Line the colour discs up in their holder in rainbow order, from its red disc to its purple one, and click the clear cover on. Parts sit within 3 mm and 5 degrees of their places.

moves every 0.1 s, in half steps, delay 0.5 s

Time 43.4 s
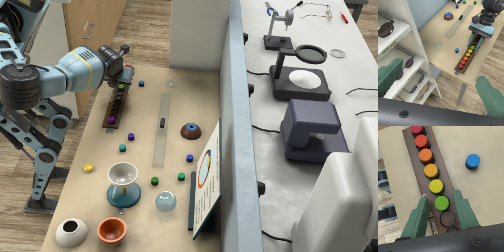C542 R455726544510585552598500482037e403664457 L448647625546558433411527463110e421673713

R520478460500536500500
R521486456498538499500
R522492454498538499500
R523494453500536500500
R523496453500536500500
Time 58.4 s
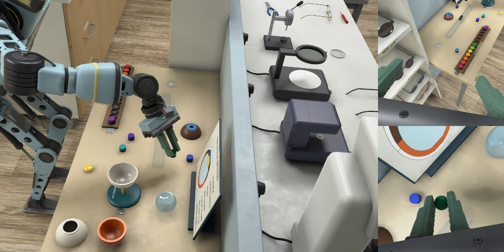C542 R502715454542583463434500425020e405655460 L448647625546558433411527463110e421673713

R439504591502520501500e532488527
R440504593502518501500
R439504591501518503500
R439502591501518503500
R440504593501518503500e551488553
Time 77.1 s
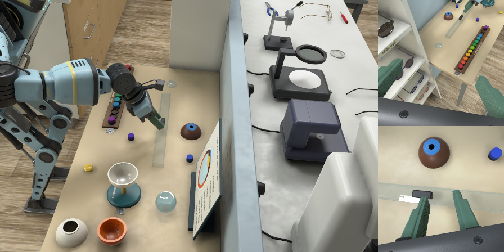C542 R494716483552585511523499403036e393659453 L448647625546558433411527463110e421673713

R543508459501536498500
R538512463501534498500
R532512471499528497500
R523514482498522499500
R511508491
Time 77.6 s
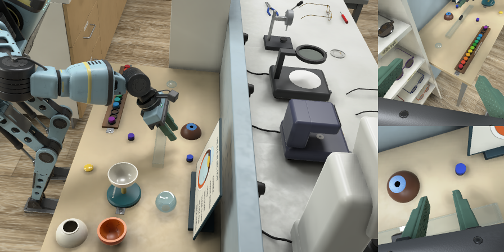C542 R506716471554584492487499401036e402658458 L448647625546558433411527463110e421673713

hold
R498500499500500500500
hold
R500504500
R507522493
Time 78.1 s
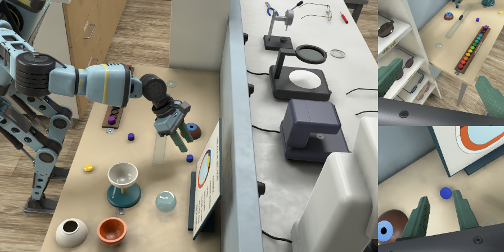C542 R515719462551583477459500409036e412659464 L448647625546558433411527463110e421673713

R512540486e516512511
R512540486
R512526494
R507512497
hold
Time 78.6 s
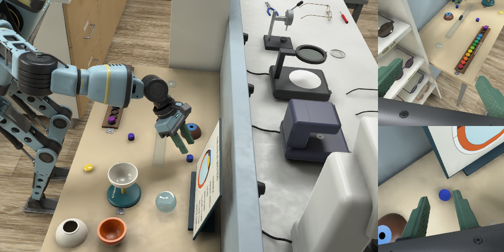C542 R515720462550583477458500409036e413659465 L448647625546558433411527463110e421673713

hold
R500500500500500500477
hold
hold
hold
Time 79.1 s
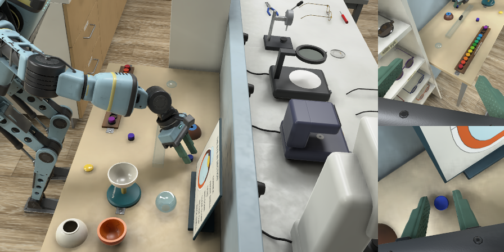C542 R518728459550583477458499409036e416662467 L448647625546558433411527463110e421673713

R499494502
R495470504500504500492
R487444508500510500500
R461444529500520500500
R431456550500526500500
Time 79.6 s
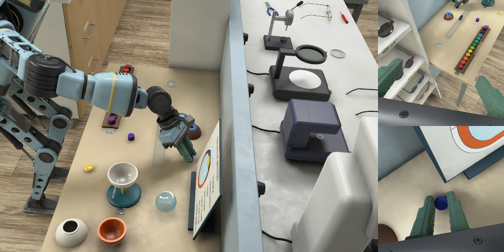C542 R518728459550583477458500409020e416662467 L448647625546558433411527463110e421673713

R417476559499530502500
R414490564501530503500e478482487
R413500566502530501500e484486491
R410502566500530500500e491488496
R411504565499530502500e501490503
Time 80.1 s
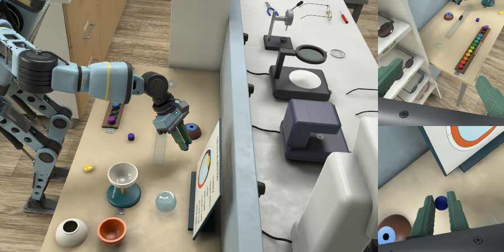C542 R512717464548583471449500414020e413657465 L448647625546558433411527463110e421673713

R413504566501530503500e509490508
R410506566501530503500e515492513
R412504568501530503500e520490516
R413506566501530503500e529492525
R418506562501528503500
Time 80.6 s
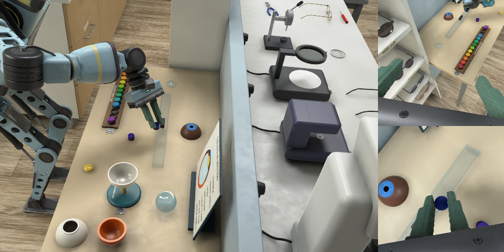C542 R488715482539583459427501432020e406653461 L448647625546558433411527463110e421673713

R432510552501524503500
R447512541499518502500
R463514528500512500500
R479514517502508501500
R491510506
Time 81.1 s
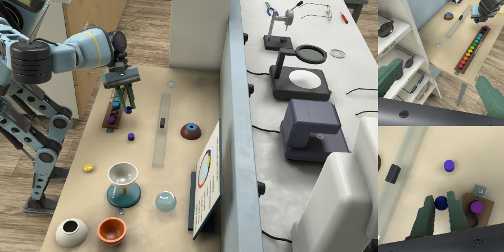C542 R465716501526583450411500454020e410650465 L448647625546558433411527463110e421673713

hold
hold
hold
R499514502
R497526501
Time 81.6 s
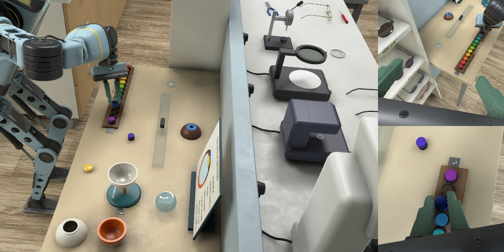C542 R454719509519583448406500466020e416651470 L448647625546558433411527463110e421673713

R498528499
R500522500e505506503
R502514501e505500506
R502508501500500500516
hold
hold
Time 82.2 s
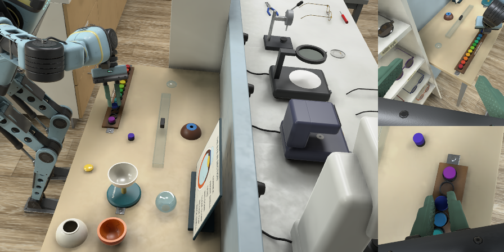C542 R454722509518583448406500466020e417652470 L448647625546558433411527463110e421673713

hold
R500496500
R502470494500496500500
R509446484502492501500
R526450455504484501500
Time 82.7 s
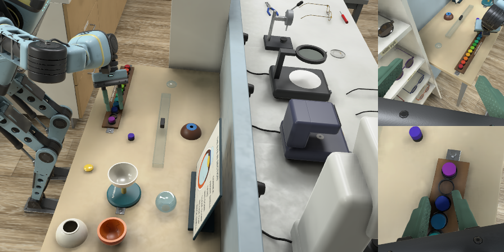C542 R454726509518583448406500466036e418653471 L448647625546558433411527463110e421673713

R543468425506478502500
R548490409505476503500e431512449
R550506411503476502500e440512461
R544516430504480501500
R530520453503486499500
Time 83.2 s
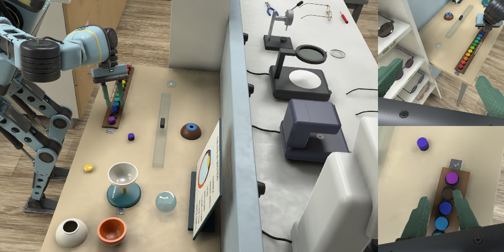C542 R455718507520584449408500462036e415651468 L448647625546558433411527463110e421673713

R514516476500492500500
hold
hold
hold
hold
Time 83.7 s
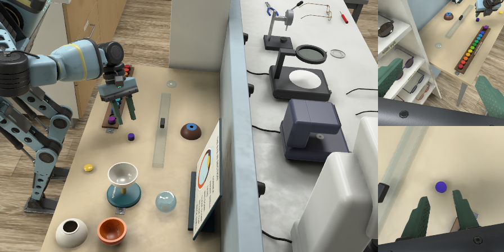C542 R467718485528587459417500444036e398654456 L448647625546558433411527463110e421674712

R507522493
R512544486
R510542485502500501500
R507528490
R503514495
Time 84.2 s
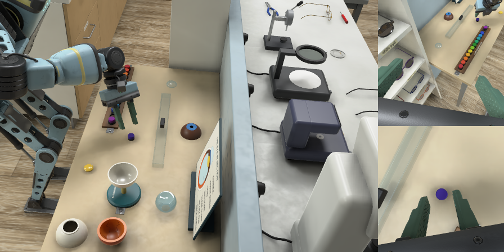C542 R468719483529587459418500442036e397655455 L448647625546558433411527463110e421674712

hold
hold
R500500500500500500477
hold
hold
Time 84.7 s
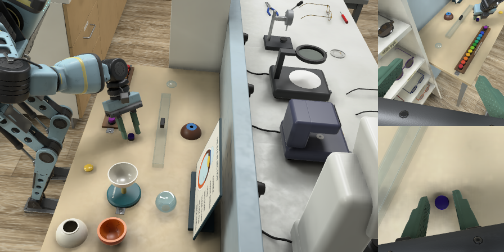C542 R471728480528587460418500442036e398658455 L448647625546558433411527463110e421674712

hold
R500496500
R499474502500504500492
R495454504500510500500
R484448520500522500500e512472511
R469452537498530499500
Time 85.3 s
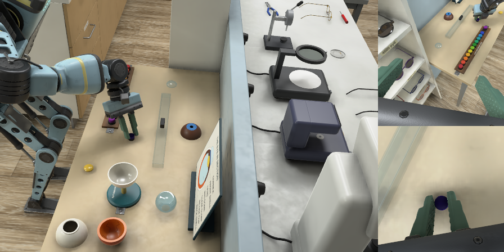C542 R471728480528587460418500442020e398658455 L448647625546558433411527463110e421674712

R459468552497534501500
R454490558501534503500
R454500558502532501500
R458506554500530500500
R466510545499526502500
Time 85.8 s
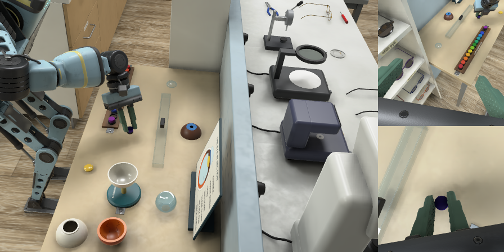C542 R469720482525587458414500450020e399655456 L448647625546558433411527463110e421674712

R473512535501520503500
R482514522502514501500
R490512510500510500500
R498508503
hold
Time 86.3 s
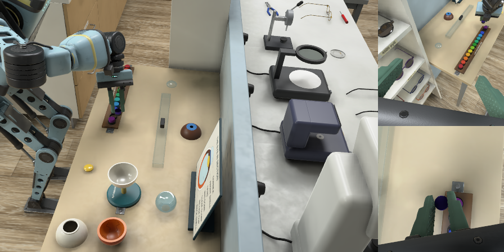C542 R457716497511587451402501478020e408651463 L448647625546558433411527463110e421673713

R500500500
hold
R500502500
R500514500e502498501
R499526502
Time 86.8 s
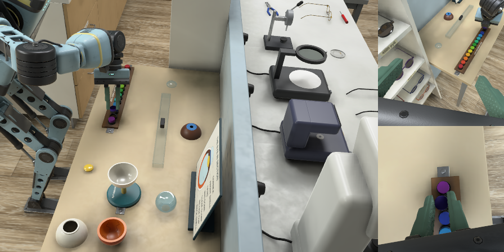C542 R453719503504587450400499491020e413652466 L448647625546558433411527463110e421673713

R499528502
R500524500
R500514500
R500508500501500498516
R500504500
hold
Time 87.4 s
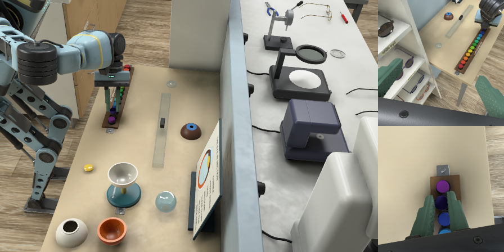C542 R453722503504587450400500491020e414652467 L448647625546558433411527463110e421674713

hold
R502496501
R507470500
R519446496499502502500
R553446493499506502500
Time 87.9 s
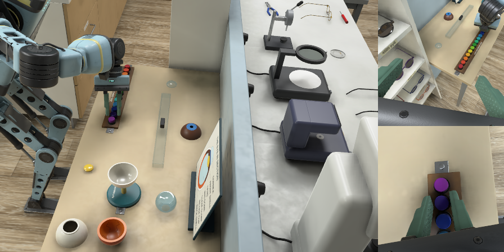C542 R453726503505587450400500491034e414654467 L448647625546558433411527463110e421674713

R586458492497508501500e529476532
R603472491497508501500e540480545
R606486491497506501500
R606496488498506499500
R602500486497508498500
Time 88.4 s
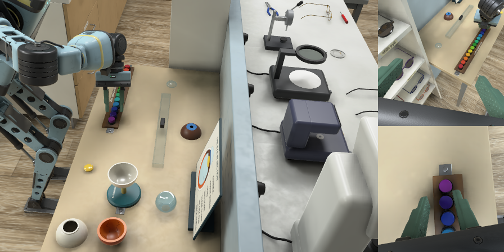C542 R455720503504587450400500491036e414652467 L448647625546558433411527463110e421674713

R582510484
R555516484498502499500
R528512488
hold
hold
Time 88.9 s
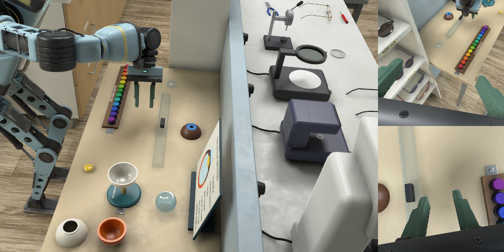C542 R482713500500586449400499499036e425649479 L448647625546558433411527463110e421673713

hold
R501524488500504500500
R499546477
R498544479500502500500
R499528487
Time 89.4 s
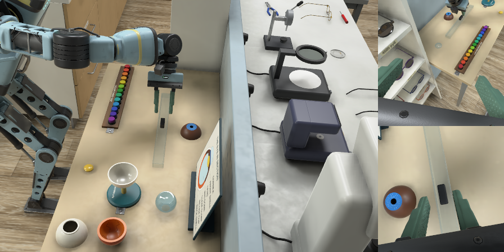C542 R495715496499585447400499502036e431653487 L448647625546558433411527463110e421673713

R499514494
hold
hold
R500498500500500500464
hold
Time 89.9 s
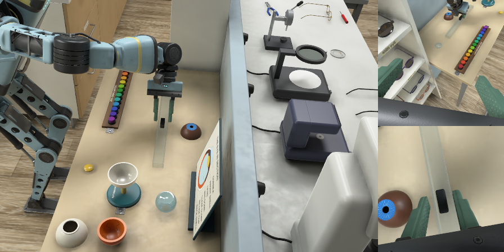C542 R494722493498585447400499504036e430656486 L448647625546558433411527463110e421673713

hold
hold
R500496500
R499476502
R494452508e494470498
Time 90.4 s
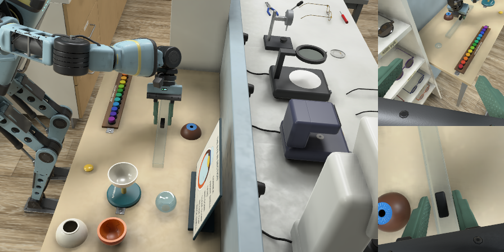C542 R494723492498585447400500503027e430657485 L448647625546558433411527463110e421673713

R472446529
R451452549
R438470561
R435484569500502500500
R434494571
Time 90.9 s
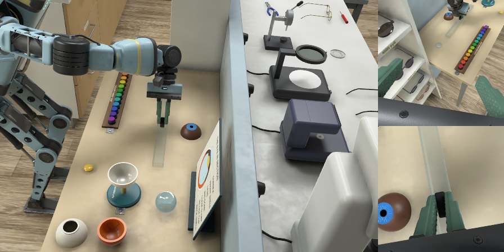C542 R494721492498585447400500503013e430656485 L448647625546558433411527463110e421673713

R434500571499502502500e506484516
R431502571e508470527
R431502571e510472531
R436502568502502501500e510476531
R442506559e511474537
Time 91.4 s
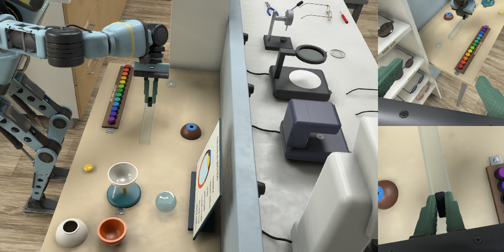C542 R482711506498585447400500504013e428649483 L448647625546558433411527463110e420673713

R451510549e510480534
R464510538500502500500
R476512524
R488512514
R495508507
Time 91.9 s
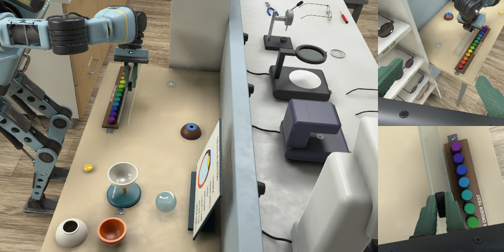C542 R464711525498585447400500505013e430643490 L448647625546558433411527463110e421673713

hold
hold
hold
R500512500
R500524500
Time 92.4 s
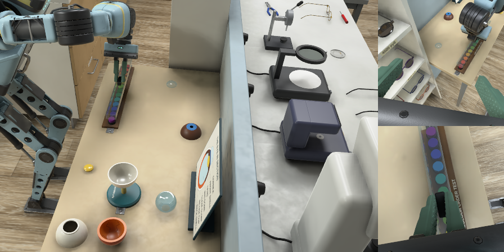C542 R455714535497585447400500506013e432641496 L448647625546558433411527463110e421673713

R500524500
R500516500
R504508501
R506504499
R501504496
